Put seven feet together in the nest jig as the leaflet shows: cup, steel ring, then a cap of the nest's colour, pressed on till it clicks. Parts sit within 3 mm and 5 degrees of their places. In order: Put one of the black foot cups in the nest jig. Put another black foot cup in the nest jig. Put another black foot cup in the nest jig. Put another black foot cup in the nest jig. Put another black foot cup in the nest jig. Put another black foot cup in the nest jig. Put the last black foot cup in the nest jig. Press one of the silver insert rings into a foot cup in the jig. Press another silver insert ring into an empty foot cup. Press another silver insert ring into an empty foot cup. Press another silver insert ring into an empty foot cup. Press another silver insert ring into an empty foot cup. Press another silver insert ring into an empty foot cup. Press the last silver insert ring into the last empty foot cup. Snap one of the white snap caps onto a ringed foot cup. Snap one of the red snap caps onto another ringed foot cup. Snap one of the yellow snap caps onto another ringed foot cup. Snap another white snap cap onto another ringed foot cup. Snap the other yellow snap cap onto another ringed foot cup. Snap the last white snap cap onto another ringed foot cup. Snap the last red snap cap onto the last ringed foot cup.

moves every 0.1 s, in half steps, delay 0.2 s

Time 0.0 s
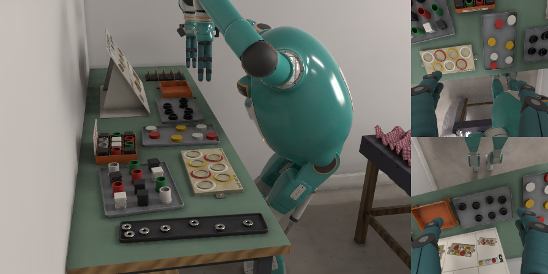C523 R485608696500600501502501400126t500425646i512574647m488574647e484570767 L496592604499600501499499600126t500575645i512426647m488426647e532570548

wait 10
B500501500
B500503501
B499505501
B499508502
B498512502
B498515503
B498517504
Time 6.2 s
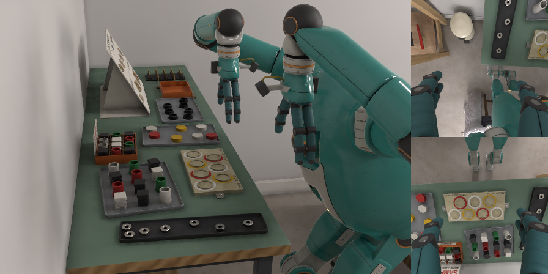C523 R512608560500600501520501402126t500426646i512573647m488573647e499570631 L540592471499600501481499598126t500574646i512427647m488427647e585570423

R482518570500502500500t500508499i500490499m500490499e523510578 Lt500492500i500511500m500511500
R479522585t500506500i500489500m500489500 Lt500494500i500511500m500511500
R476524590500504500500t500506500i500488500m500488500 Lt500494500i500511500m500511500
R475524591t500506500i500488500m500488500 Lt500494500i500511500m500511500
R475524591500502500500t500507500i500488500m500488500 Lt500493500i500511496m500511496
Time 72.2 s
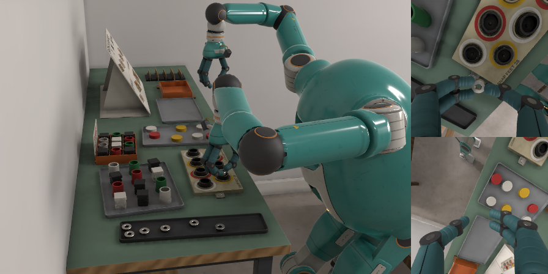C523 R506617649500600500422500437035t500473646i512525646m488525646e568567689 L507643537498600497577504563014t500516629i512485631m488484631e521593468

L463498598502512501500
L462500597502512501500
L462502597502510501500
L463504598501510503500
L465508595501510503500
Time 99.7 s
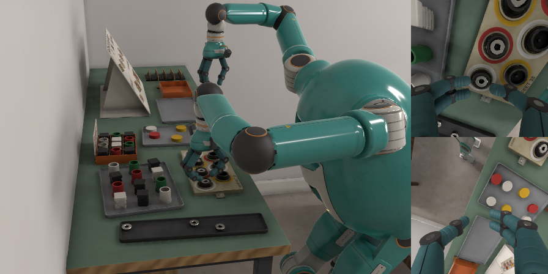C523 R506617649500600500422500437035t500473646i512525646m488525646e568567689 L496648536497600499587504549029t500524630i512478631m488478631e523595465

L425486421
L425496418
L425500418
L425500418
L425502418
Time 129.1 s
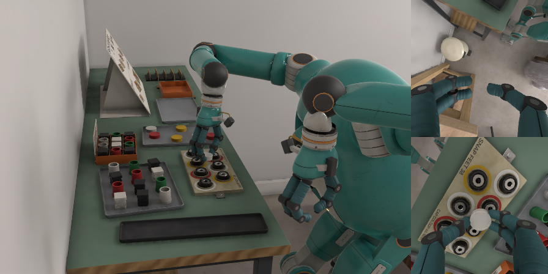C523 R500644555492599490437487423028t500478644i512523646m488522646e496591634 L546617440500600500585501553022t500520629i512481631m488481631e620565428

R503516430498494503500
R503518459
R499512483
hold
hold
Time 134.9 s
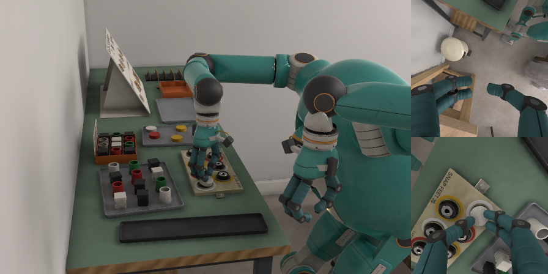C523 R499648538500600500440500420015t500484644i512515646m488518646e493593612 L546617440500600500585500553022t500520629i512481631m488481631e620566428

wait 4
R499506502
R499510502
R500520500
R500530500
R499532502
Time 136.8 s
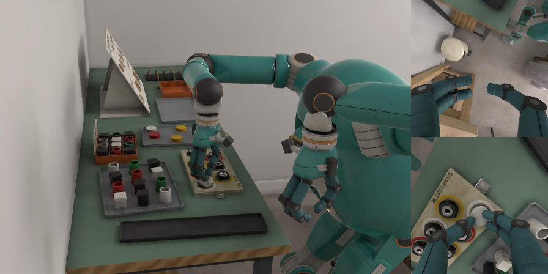C523 R499648538498600501440500420014t500485644i512513645m488519646e493593611 L546617440499600500585501553022t500520629i512481631m488481631e620566428

R508496496511500517500t500485501i500516502m500511500
R508498496511500519500t500486501i500513501m500512500
R508502496511500519500i500508500m500507500
R507502497509500516500
R504502498506500513500
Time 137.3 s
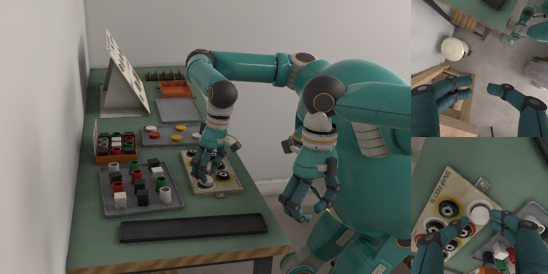C523 R501647537482598510440497420041t500470645i512528647m488529646e494588604 L546617440499600500585501553022t500520629i512481631m488481631e620566428

R503504499504500508500
R499510502
R496512502
R496514502
R497512501
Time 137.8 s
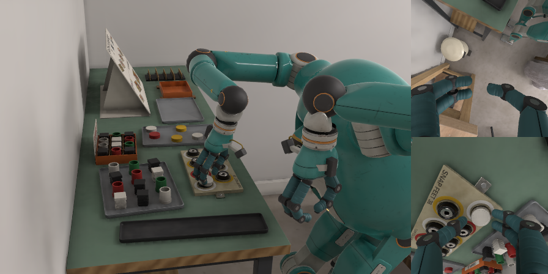C523 R501649537476596513440496420043t500469645i512530646m488529646e494588601 L546617440499600500585501553022t500520629i512481631m488481631e620566428

R497508501
R500504500
R500502500
hold
hold
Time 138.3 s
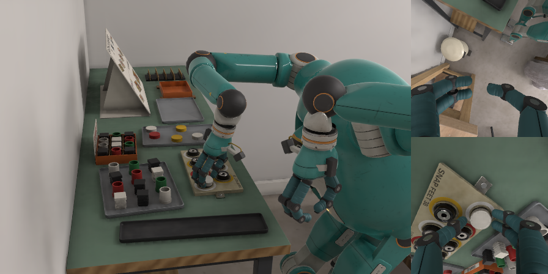C523 R500651537477596513440496420043t500469645i512530646m488529646e494589601 L546617440499600500585501553022t500520629i512481631m488481631e620566428

R500498500t500508500i500492500m500492500
Rt500502500i500499500m500499500
R500500500499500502500t500509498i500493499m500494499
Rt500505500i500495500m500495500
Ri500496500m500496500
Rt500504499i500497499m500497499
Rt500513495i500491497m500491497
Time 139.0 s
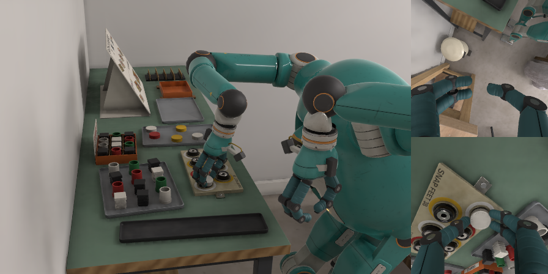C523 R500650537476596512440495420032t500475645i512524647m488525646e494589601 L546617440499600500585501553022t500520629i512481631m488481631e620566428

Rt500520492i500485495m500485495
R500500500m500485495
R500498500t500520492i500484495m500483495
R501494498
R501492498
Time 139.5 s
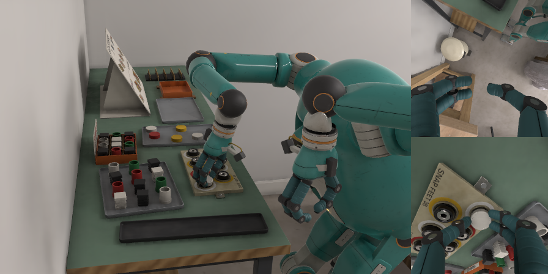C523 R500650537476596513440496420029t500477645i512523646m488524646e494589601 L546617440499600500585501553022t500520629i512481631m488481631e620566428

R502490501495498497500
R501490503488498492500
R497490508482498488500
R496494509477498484500
R495496511475498483500
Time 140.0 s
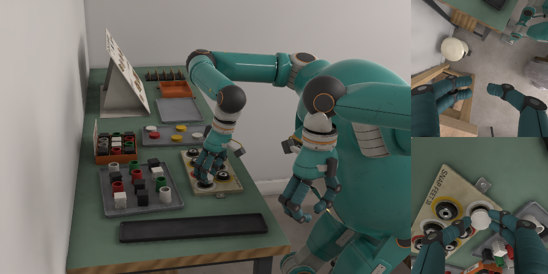C523 R501648537479598507441493419029t500477644i512523646m488524646e493589607 L546617440499600500585501553022t500520629i512481631m488481631e620566428

R496498509474498485500
R497500505482498491500
hold
hold
hold
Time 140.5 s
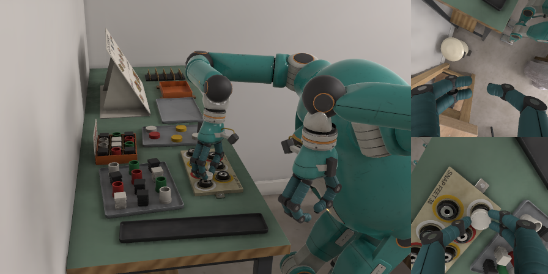C523 R500647539491599488441485421029t500477644i512523646m488524646e493594619 L546617440499600500585501553022t500520629i512481631m488481631e620566428

R503508499503500499500
R503514499
R499512494
R495506489501500498500
R494502491506500494500
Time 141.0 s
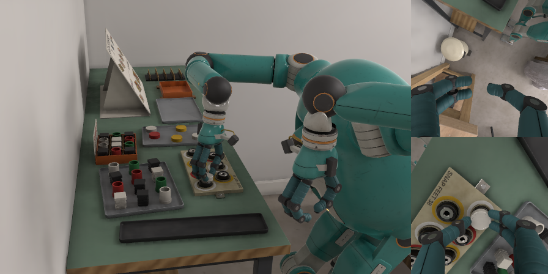C523 R500649539491599489441486420029t500477644i512523646m488524646e493595618 L546617440499600500585501553022t500520629i512481631m488481631e620566428

R496502495513500492500
R498502496514500490500
R498506496514500490500
R498508499510500492500
R502510501e501496496
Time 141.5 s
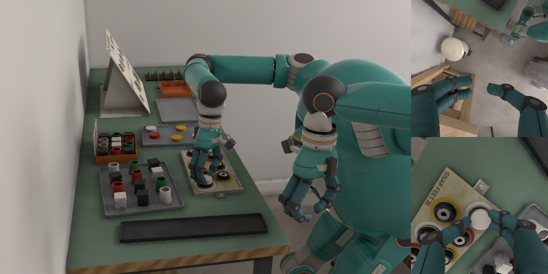C523 R499650537498600497440497420028t500477645i512523646m488524646e493595612 L546617440499600500585501553022t500520629i512481631m488481631e620566428

R501514503
R501516503
hold
hold
R502506501
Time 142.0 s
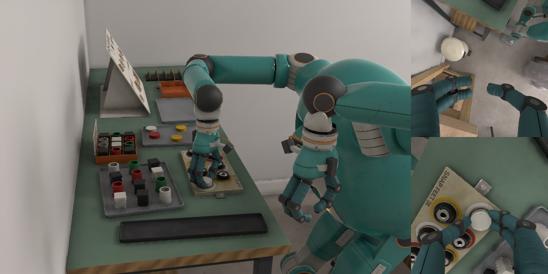C523 R500652537500600500440500420028t500478644i512522646m488524646e493595611 L546617440499600500585501553022t500520629i512481631m488481631e620565428

R502500501
R502498501
hold
hold
R500502500t500514495i500489497m500487496
Rt500505499i500496499m500496499
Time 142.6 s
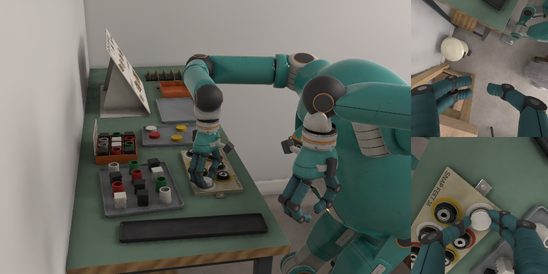C523 R500652538500600501440501420028t500478644i512523646m488524646e493594611 L546617440499600500585501553022t500520629i512481631m488481631e620565428

Rt500499500i500501500m500501500
R500498500t500498500i500502500m500502500
R500496500t500497500i500503500m500503500
R499492502t500496500i500504500m500504500
R497482508t500494500i500505500m500505500
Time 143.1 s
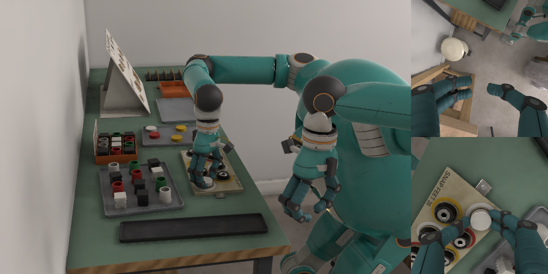C523 R500652538500600501441501420034t500475645i512525646m488526646e493594611 L546617440499600500585501553022t500520629i512481631m488481631e620565428

R495472518m500503500
R487470549500498500500i500503500
R478472579500496500500
R474482600500496500500
R472490606500496500500
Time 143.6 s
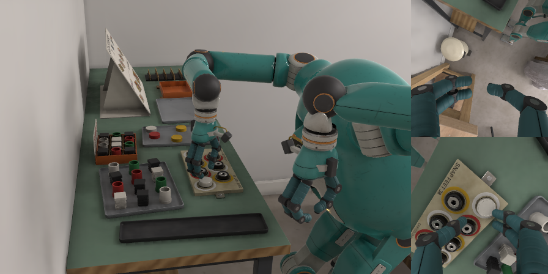C523 R497645548500600501442500419044t500469645i512531646m488530646e493591621 L546617440499600500585501553022t500520629i512481631m488481631e620565428

R468498609500496500500t500499500
R465500606500494500500e535488603
R460500603
R455500603501496498500
R449500601500494500500
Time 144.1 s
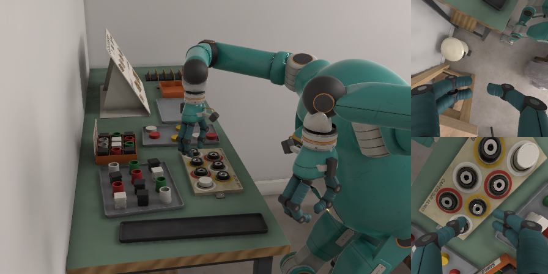C523 R488644576500600500445500416045t500468645i512531646m488530646e501589649 L546617440499600500585501553022t500520629i512481631m488481631e620565428

R446500599500494500500
R441500595502496501500
R435500594502496501500
R433500590502494501500
R431504589500494500500e518492519
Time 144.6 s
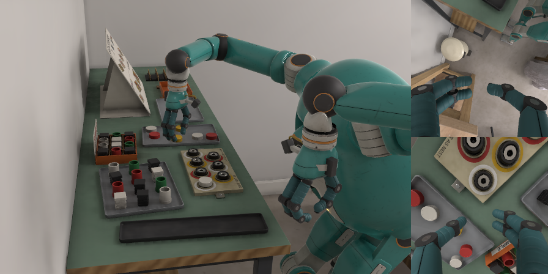C523 R473644602500600500449500414045t500468645i512531646m488530646e512588666 L546617440499600500585501553022t500520629i512481631m488481631e620565428

R432512584500496500500
R439520577502496501500
R459530554
R477530528
R491522511
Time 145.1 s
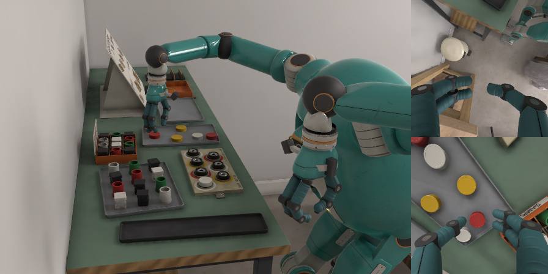C523 R457648623501600500453500412045t500468645i512531646m488530646e515589669 L546617440499600500585501553022t500520629i512481631m488481631e620565428

hold
hold
hold
R501518498t500507500i500492500m500492500
R501532498t500511500i500489500m500489500
R500524500t500511500i500489500m500490500
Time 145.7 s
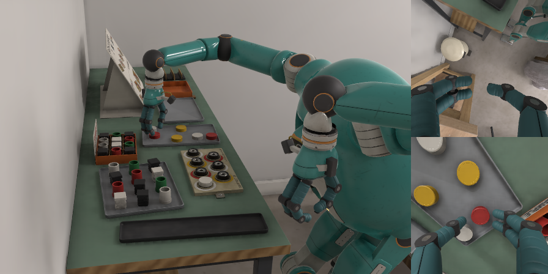C523 R456651624500600500453500412045t500468645i512531646m488530646e515590669 L546617440499600500585501553022t500520629i512481631m488481631e620565428

R498502499t500503499i500497499m500497499
Rt500510496i500494497m500492497
Rt500518493i500488495m500486495
Rt500516494i500489497m500488496
Rt500513496i500491498m500489497
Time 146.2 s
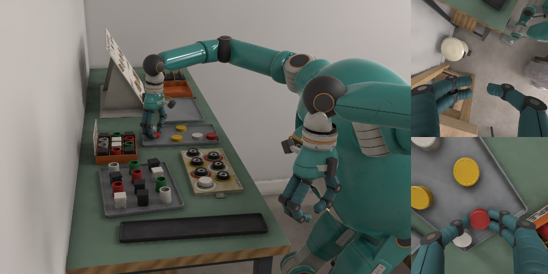C523 R456655624500600500453500412030t500476644i512523646m488523646e515592669 L546617440499600500585501553022t500520629i512481631m488481631e620565428

R500498500
R500494500i500490498
R502482497
R507468490
R519458467497506501500
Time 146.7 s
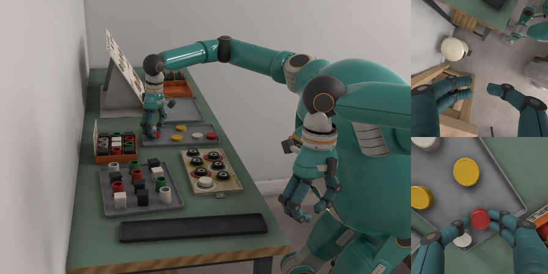C523 R456654624500600500453500412029t500476644i512522646m488523646e515591669 L546617440499600500585501553022t500520629i512481631m488481631e620565428

R536456442496512502500
R547468423495514504500
R553482413495514504500e487492484
R554494409494516501500e481494478
R555498407494516501500
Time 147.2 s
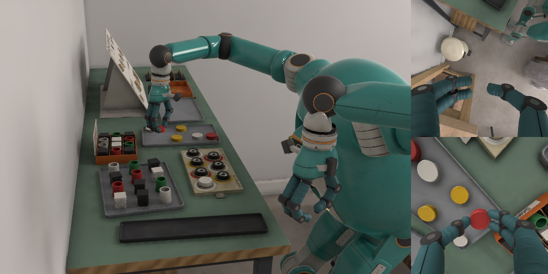C523 R464644610497600498446497416029t500476644i512522646m488523646e514588668 L546617440499600500585501553022t500520629i512481631m488481631e620565428

R555500407494516501500
R557502408493516503500
R556500410495516504500
R554500409495516504500
R555502407496514502500e463502437
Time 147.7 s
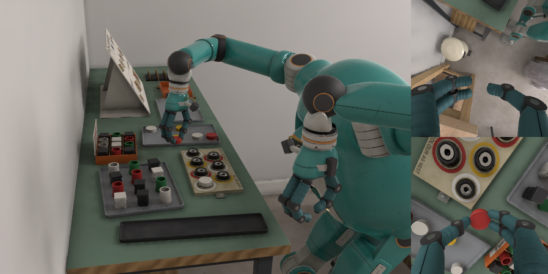C523 R479644585494600494434491425029t500476644i512522646m488523646e506589658 L546617440499600500585501553022t500520629i512481631m488481631e620565428

R556502410496514502500
R553504413496516502500
R549508420495514504500
R536516440496508502500
R522518464
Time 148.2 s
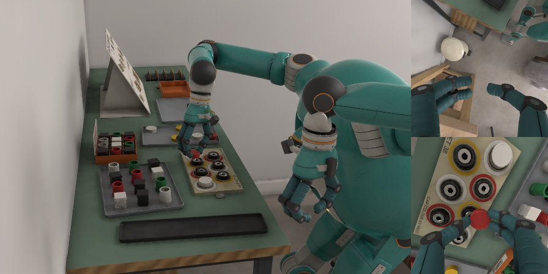C523 R493644561490599492425487436029t500476644i512522646m488523646e497591639 L546617440499600500585501553022t500520629i512481631m488481631e620566428

R510512485
hold
hold
R500500500
R500502500
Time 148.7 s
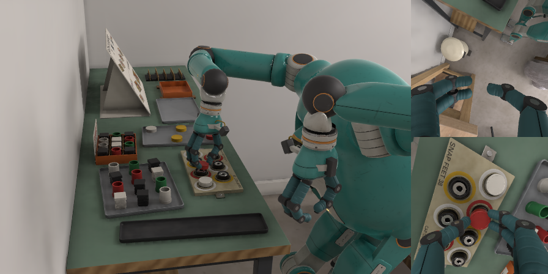C523 R497647555489599491423485438029t500476644i512522646m488523646e495593634 L546617440499600500585501553022t500520629i512481631m488481631e620566428

R498508499
R498514499
R496510495
R493504493501500498500
R492502494506500494500
R495504497511502488500
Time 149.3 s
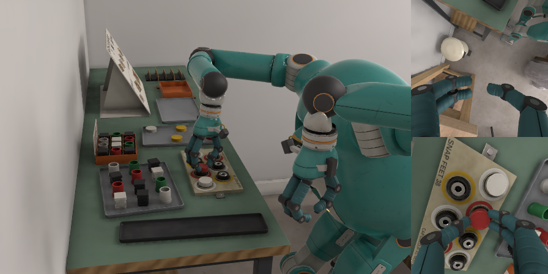C523 R497649554489599491423486438029t500476644i512522646m488523646e495594633 L546617440499600500585501553022t500520629i512481631m488481631e620566428

R495504497512500486500t500514496i500490497m500488497
R497506498512500486500t500517495i500488496m500487496
R498508499t500514496i500491497m500490497
R502510501502500497500
R502512501
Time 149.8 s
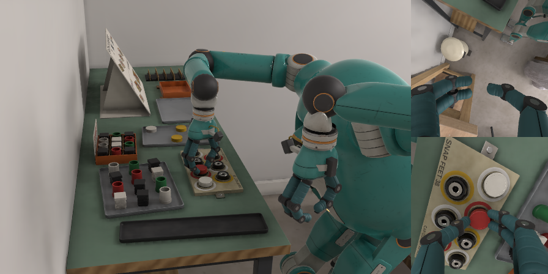C523 R496650553500600500422500437029t500476645i512522646m488522646e494595628 L546617440499600500585501553022t500520629i512481631m488481631e620566428

R502516501i500490497m500489497
R502516501t500515494i500489496m500487496
Rt500518494i500487496m500486496
R502504501t500520493i500486496m500485496
R502498501
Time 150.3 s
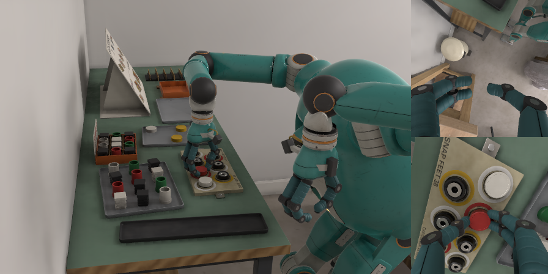C523 R496652553500600500422500437028t500476645i512521645m488522646e494596628 L546617440499600500585501553022t500520629i512481631m488481631e620566428

hold
R500498500t500516494i500488496m500486496
Rt500512496i500490497m500489497
hold
Rt500510497i500493498m500492498
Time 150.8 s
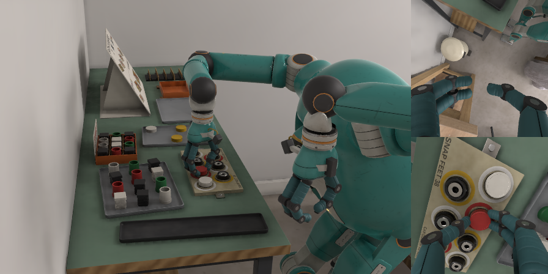C523 R496652553500600500422500437029t500477645i512522646m488523646e494595628 L546617440499600500585501553022t500520629i512481631m488481631e620566428

R500500500t500504499i500497499m500497499
R500502500t500499500i500501500m500501500
R500500500t500498500i500502500m500502500
Rt500497500i500503500m500503500
R500496500t500497500i500504500m500504500
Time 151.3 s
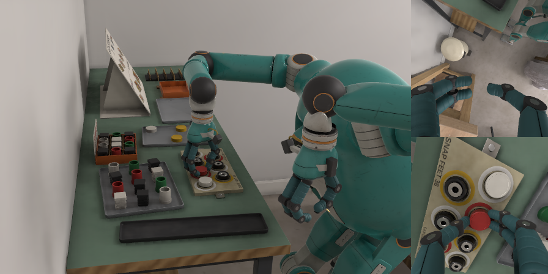C523 R496652553500600500422500437033t500474645i512524646m488524646e494595628 L546617440499600500585501553022t500520629i512481631m488481631e620566428

R499492502t500495500i500506500m500505500
R498482506m500504500e502482504
R496476517m500503500
R487470542
R478472569t500499500
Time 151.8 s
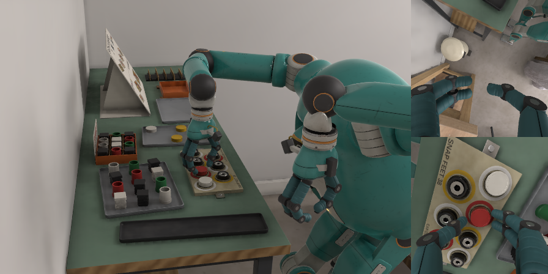C523 R496648555500600500422500437044t500469645i512530646m488530647e494592629 L546617440499600500585501553022t500520629i512481631m488481631e620565428

R470480591
R469490600
R468496601500500500500
R468498599
R467500600e548486576
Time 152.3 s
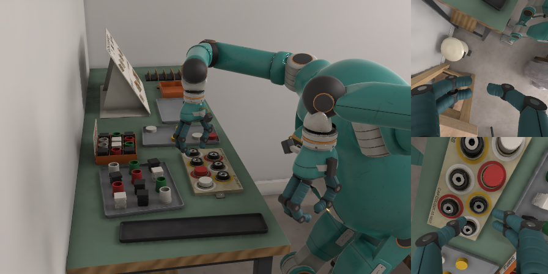C523 R488644578500600500422500437045t500468645i512530646m488531647e502590651 L546617440499600500585501553022t500520629i512481631m488481631e620565428

R467502600e551482571
R469502600
R469506600
R468512594
R472520585
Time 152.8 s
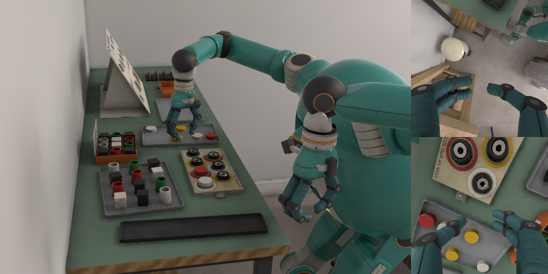C523 R480644605500600500422500437045t500468645i512530646m488531647e516586670 L546617440499600500585501553022t500520629i512481631m488481631e620565428

R480528559
R489530531
R496520509
hold
hold
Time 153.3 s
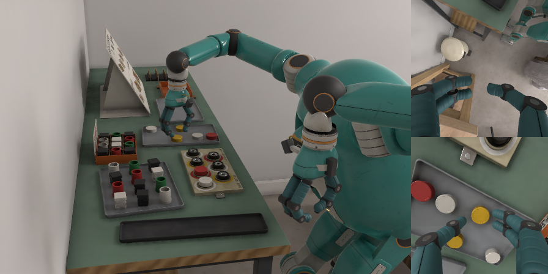C523 R476650618500600500422500437045t500468645i512530646m488531647e522587676 L546617440499600500585501553022t500520629i512481631m488481631e620565428

hold
R500520500t500504500i500497500m500496500
R500536500t500511500i500489500m500488500
Rt500511500i500489500
R500502500t500504499i500496499m500496499
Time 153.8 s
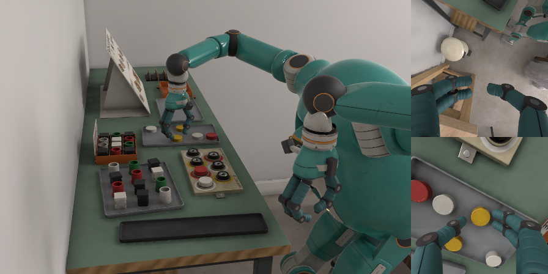C523 R476654618500600500422500437037t500472645i512527646m488527647e522588676 L546617440499600500585501553022t500520629i512481631m488481631e620565428

Rt500511496i500493497m500493497
Rt500519492i500487495m500487495
Rt500520492i500486495m500486495
Rt500520493i500485496m500485496
R500498500
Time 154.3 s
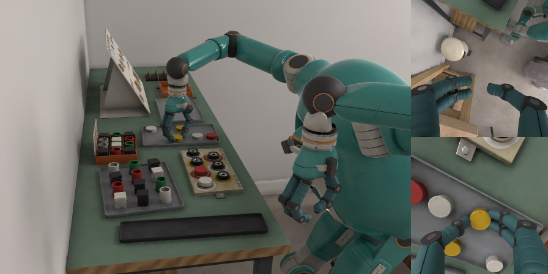C523 R476655618500600500422500437029t500477644i512523646m488522646e522588676 L546617440499600500585501553022t500520629i512481631m488481631e620565428

R501494498
R502480497i500484495m500485495
R506464487499500502500
R516456458497500505500
R529458428496500507500e479486481
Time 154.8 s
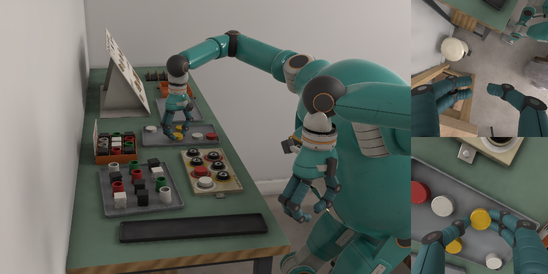C523 R476651617500600500422500437028t500477644i512523646m488522646e522587676 L546617440499600500585501553022t500520629i512481631m488481631e620565428

R538470407496500507500
R540484397494500506500
R541496395494500506500
R541500395493500507500
R542504398493500507500
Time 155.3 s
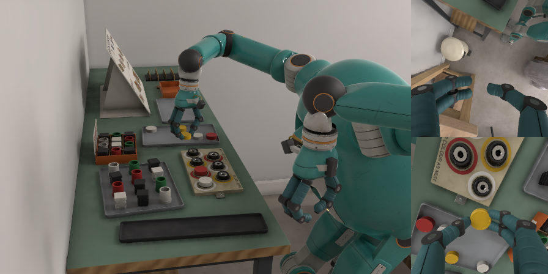C523 R485644593493600495423492437028t500477644i512523646m488522646e513587666 L546617440499600500585501553022t500520629i512481631m488481631e620565428

R539510406494500506500e454512433
R528516430
R517518456498500503500
R509512479
hold
